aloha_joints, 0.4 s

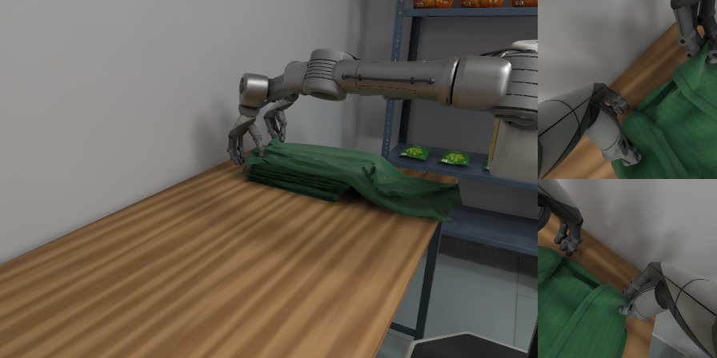R joints 71 32 -59 69 57 -78 48, 806 -144 81, -24 0 -97, 97 0 -24, 0, tips 17 43 135, 25 59 136, 6 58 136, -11 52 131. L joints 91 17 -96 44 98 -62 38, 808 34 59, -36 5 -93, -92 12 37, 78, tips 11 -4 134, 25 -97 136, 7 -97 136, -11 -97 131. Torso joints 654. Base. Camera 96 1095 475, 49 -80 -36, -85 -52 0
[1.595, 0.301, -1.682, 0.774, 1.716, -1.079, 0.665, 0.75, 0.011, -0.004, 0.134, 0.025, -0.097, 0.136, 0.007, -0.097, 0.136, -0.011, -0.097, 0.131, 1.238, 0.563, -1.022, 1.209, 0.996, -1.365, 0.843, 0.00, 0.017, 0.043, 0.135, 0.025, 0.059, 0.136, 0.006, 0.058, 0.136, -0.011, 0.052, 0.131, 0.654, 0.000, 0.000, 0.000]

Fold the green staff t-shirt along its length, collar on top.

[1.593, 0.285, -1.670, 0.742, 1.731, -1.112, 0.639, 0.66, 0.012, -0.009, 0.134, 0.025, -0.092, 0.135, 0.007, -0.091, 0.136, -0.011, -0.091, 0.131, 1.239, 0.563, -1.022, 1.209, 0.996, -1.365, 0.843, 0.00, 0.018, 0.055, 0.132, 0.024, 0.053, 0.133, 0.007, 0.054, 0.134, -0.011, 0.052, 0.131, 0.654, 0.000, 0.000, 0.000]
